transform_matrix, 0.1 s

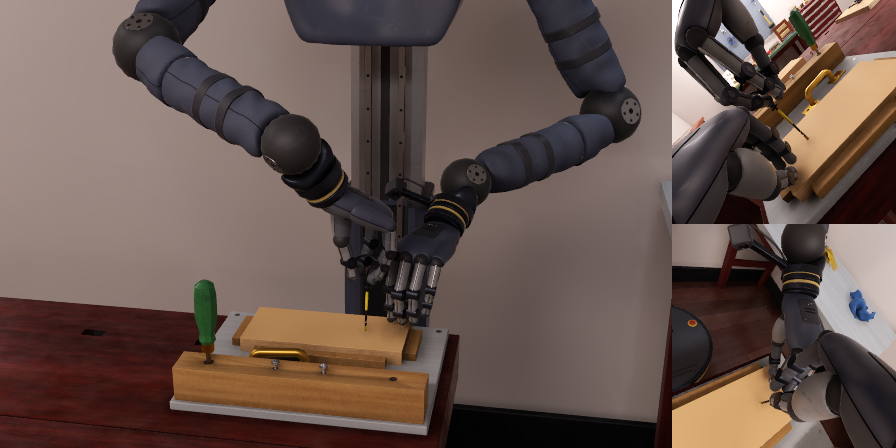R 455 49 109, -5 -3 -100, -58 82 0, 1, tips 14 37 126, 21 51 126, 4 56 126, -13 52 121, -28 53 109. L 432 99 38, 36 -13 -92, -87 32 -38, 1, tips 15 -39 124, 21 -55 126, 4 -55 125, -12 -56 122, -28 -58 109. Base. Camera 1688 273 652, -91 -19 -36, -20 98 -1
right matrix: -0.814 -0.578 -0.049 0.455 -0.577 0.816 -0.034 0.049 0.060 0.000 -0.998 0.109; gripper: 0.001; thumb: 0.014 0.037 0.126; index: 0.021 0.051 0.126; middle: 0.004 0.056 0.126; ring: -0.013 0.052 0.121; little: -0.028 0.053 0.109
left matrix: -0.342 -0.869 0.358 0.432 -0.940 0.316 -0.132 0.099 0.002 -0.381 -0.924 0.038; gripper: 0.001; thumb: 0.015 -0.039 0.124; index: 0.021 -0.055 0.126; middle: 0.004 -0.055 0.125; ring: -0.012 -0.056 0.122; little: -0.028 -0.058 0.109
base: 0.000 0.000 0.000

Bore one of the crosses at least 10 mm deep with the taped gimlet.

right matrix: -0.977 -0.206 -0.051 0.451 -0.205 0.978 -0.029 0.056 0.056 -0.018 -0.998 0.110; gripper: 0.000; thumb: 0.018 0.067 0.110; index: 0.020 0.036 0.118; middle: 0.004 0.047 0.122; ring: -0.012 0.047 0.120; little: -0.028 0.049 0.109
left matrix: -0.341 -0.873 0.349 0.430 -0.940 0.317 -0.126 0.101 -0.001 -0.371 -0.928 0.029; gripper: 0.017; thumb: 0.015 -0.022 0.127
